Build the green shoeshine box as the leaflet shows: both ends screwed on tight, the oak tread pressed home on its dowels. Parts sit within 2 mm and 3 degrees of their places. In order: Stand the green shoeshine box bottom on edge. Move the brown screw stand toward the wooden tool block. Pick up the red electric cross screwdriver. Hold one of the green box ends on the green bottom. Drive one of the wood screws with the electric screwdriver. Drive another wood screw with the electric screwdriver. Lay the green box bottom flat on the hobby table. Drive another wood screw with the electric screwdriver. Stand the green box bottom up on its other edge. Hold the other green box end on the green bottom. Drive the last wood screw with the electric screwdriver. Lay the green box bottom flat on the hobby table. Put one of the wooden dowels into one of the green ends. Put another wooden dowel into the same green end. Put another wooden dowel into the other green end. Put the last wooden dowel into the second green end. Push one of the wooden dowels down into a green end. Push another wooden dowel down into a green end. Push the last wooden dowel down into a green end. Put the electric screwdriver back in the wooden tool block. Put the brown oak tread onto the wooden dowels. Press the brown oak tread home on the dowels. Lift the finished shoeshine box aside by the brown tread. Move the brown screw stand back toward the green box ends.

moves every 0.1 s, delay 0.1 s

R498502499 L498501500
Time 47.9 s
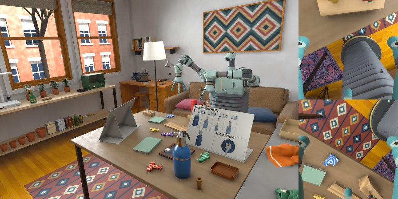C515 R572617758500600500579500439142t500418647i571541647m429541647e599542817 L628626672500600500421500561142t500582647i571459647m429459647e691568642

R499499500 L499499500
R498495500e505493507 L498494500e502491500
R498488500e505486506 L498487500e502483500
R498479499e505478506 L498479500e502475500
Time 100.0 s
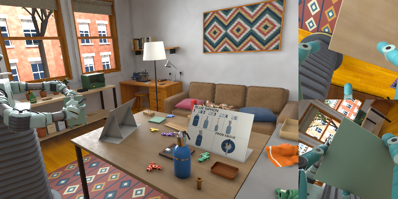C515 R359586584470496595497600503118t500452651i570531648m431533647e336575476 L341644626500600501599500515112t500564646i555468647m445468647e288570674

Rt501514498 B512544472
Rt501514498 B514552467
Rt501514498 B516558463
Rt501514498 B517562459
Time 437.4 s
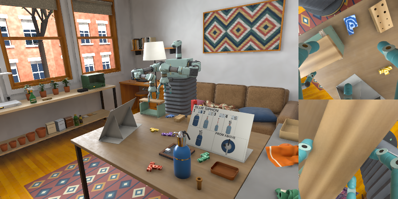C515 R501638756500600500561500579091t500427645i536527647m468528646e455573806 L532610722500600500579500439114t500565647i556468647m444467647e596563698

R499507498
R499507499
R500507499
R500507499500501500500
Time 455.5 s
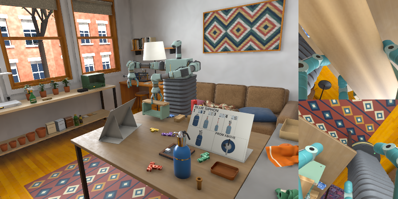C515 R445603795499600498562502579100t500442647i551529646m449529646e445551863 L511633718500600500436500423083t500571645i525471645m474471645e579564705

L511498448i489527493
L511498448
L512498449499501501500
L512497448499502501500i490527493m510527494
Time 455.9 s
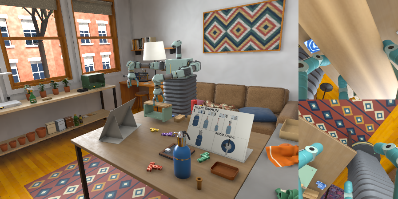C515 R445603795499600498562502579100t500442647i551529646m449529646e445552863 L515633702500600500434500425083t500571645i525471645m474471645e583563703

L511498450
L509502455
L507507463499501500500
L504514476
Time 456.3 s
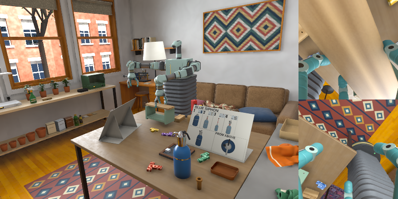C515 R445603795499600498562502579100t500442647i551529646m449529646e445552863 L519634686500600500433500426083t500571645i525471645m474471646e584564702

L501517487
L500517494
L499514497
L499509497
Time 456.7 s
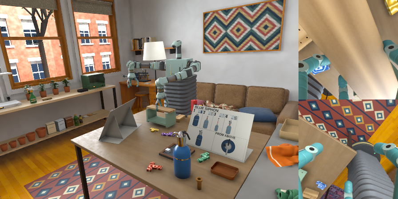C515 R445603795499600498562502579100t500442647i551529646m449529646e445552863 L520639683500600500432500426083t500571645i525471645m474471646e583568703

L499506497
L499503498
Li491527493m509527493
hold
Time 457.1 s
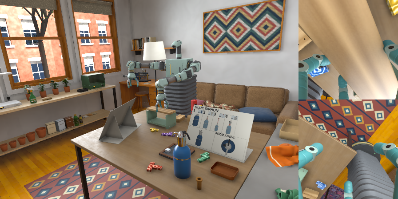C515 R445603795499600498562502579100t500442647i551529646m449529646e445552863 L520641682500600500433500426083t500571645i525472645m474471646e583569703

hold
L499502498
L499507498500500500500t500472501i491519495m509519495
Lt500490501i497506499m503506499
L499507498t500501500i501500500m499500500
Lt500501500i503499500m497499500
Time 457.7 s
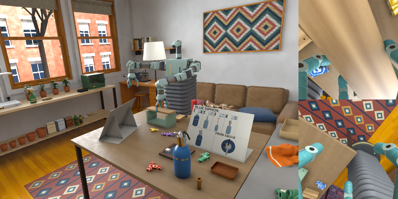C515 R445603795499600498562502579100t500442647i551529646m449529646e445552863 L520642682500600500433500426083t500573644i524472645m474471645e583569704

Lt500501501i504498501m496498501
Lt500502500i505498500m495498500
Lt500503501i521494501m479495501
Lt500509501i531492502m470492501
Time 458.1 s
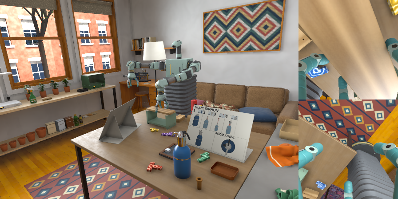C515 R445603795499600498562502579100t500442647i551529646m449529646e445552863 L520643682500600499433500426097t500578644i532469646m466469646e583569704

Lt500506502i531493501m470493501
hold
Lt500498501i509499499m492499499
Lt500496501
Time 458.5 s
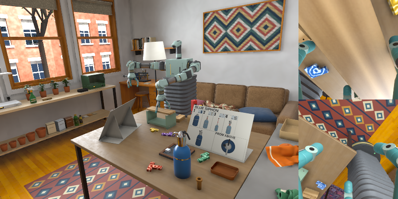C515 R445603795499600498562502579100t500442647i551529646m449529646e445552863 L520643682500600499433500426137t500585646i562462647m438462647e583570704

Lt500494501m499501500
Lt500494500
Lt500493500
hold
L499500497
L499493498
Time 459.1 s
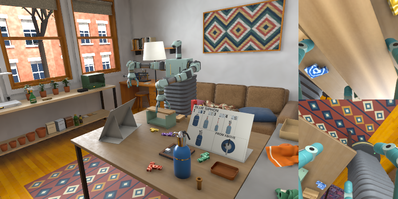C515 R445603795499600498562502579100t500442647i551529646m449529646e445552863 L520643682500600499433500426133t500576647i563462647m436463647e583570704

L500483498i501501500
L501470499t500497500
L505461500501498500500t500499500i497503500m503502500
L514461503501484500500t500501500i496502500m508505500
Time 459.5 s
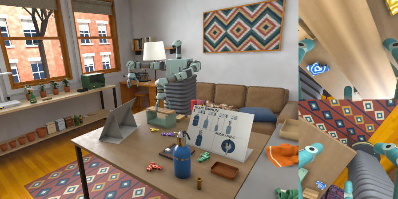C515 R445603795499600498562502579100t500442647i551529646m449529646e445552863 L521636683500600499433500426131t500574647i564463647m436463647e585564702

L524466506501469500500t500502500i496502500
L534474509500456500500i496502500m503502500e549485480
L539480510500451500500i496502500m502501500e553491481
L541492511500450500500t500497500i499501500e553500484
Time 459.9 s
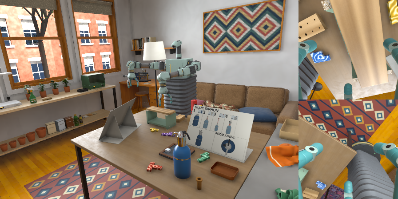C515 R445603795499600498562502579100t500442647i551529646m449529646e445551863 L527626685500600499455500411124t500575646i559466647m443467647e593559699

L540505511501451500500t500488502i489506502m511507501e550505487
Re502500510 L538520511501453500500t500494500i498501500m501500500e546516490
L535530510501456500500t500495500
L533541509500458500500t500498499
